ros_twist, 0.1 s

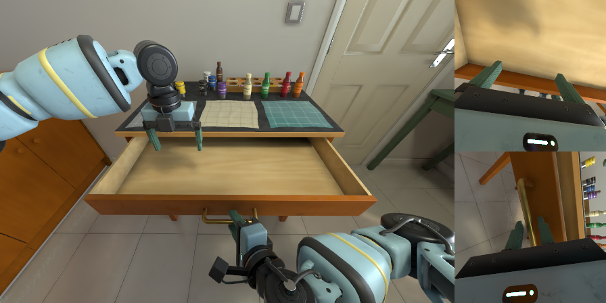R 414 -15 772, 81 35 -47, 50 0 86, 30. L 569 141 907, 0 0 -100, 0 -100 0, 110. Base. Head 0 42. Camera 236 0 1185, 74 0 -67, 0 -100 0

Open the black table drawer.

right_twist: {linear: {x: 0.000, y: 0.000, z: 0.000}, angular: {x: 0.00, y: 0.00, z: 0.00}}
right_gripper: {position: 0.038}
left_twist: {linear: {x: 0.000, y: 0.000, z: 0.000}, angular: {x: 0.00, y: 0.00, z: 0.00}}
left_gripper: {position: 0.110}
cmd_vel: {linear: {x: 0.000, y: 0.000}, angular: {z: 0.00}}
head: {pan: 0.00, tilt: 0.00}
